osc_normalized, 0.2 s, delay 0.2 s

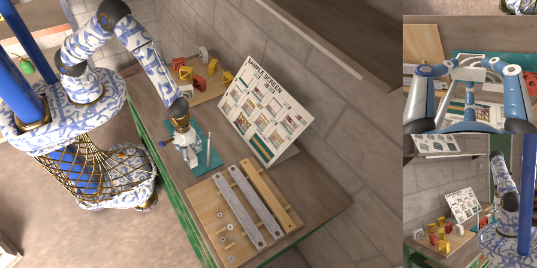R 331 -428 106, 4 -13 -99, 49 86 -9, 45, tips 0 -33 147, 29 16 147, -22 13 148. Base. Camera 117 -928 992, 28 51 -81, 88 -48 0

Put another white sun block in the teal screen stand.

[0.007, -0.002, -0.006, 0.000, 0.000, 0.000, 0.58, 0.000, 0.000, 0.000, 0.000, 0.000, 0.000, 0.000, 0.000, 0.000, 0.000, 0.000, 0.000]
